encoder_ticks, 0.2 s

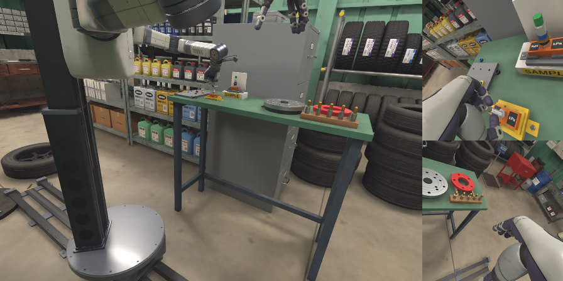R joints 91 56 -56 105 72 -98 42, 556 -286 1208, 0 0 -100, 100 0 0, 96, tips 15 -12 123, 21 106 124, 4 106 125, -13 107 122, -28 104 102. L joints 80 47 -89 99 60 -115 140, 534 325 944, 0 0 -100, 4 -100 0, 7, tips 17 -31 106, 18 -63 108, 7 -43 74, -10 -40 66, -21 -39 60. Torso joints 710. Base. Camera 228 -903 1129, 23 90 -38, 97 -22 5
3081,2687,1413,3242,2867,938,2522,96,15,-12,123,21,106,124,4,106,125,-13,107,122,-28,104,102,2959,2582,1038,3174,2727,739,3646,7,17,-31,106,18,-63,108,7,-43,74,-10,-40,66,-21,-39,60,710,0,0,2048

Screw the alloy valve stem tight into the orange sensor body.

3079,2688,1412,3245,2867,940,2524,96,15,-12,123,21,106,124,4,106,125,-13,107,122,-28,104,102,3010,2541,966,3085,2854,731,3814,7,17,-31,106,18,-63,107,7,-43,74,-10,-40,65,-21,-39,60,712,0,0,2048
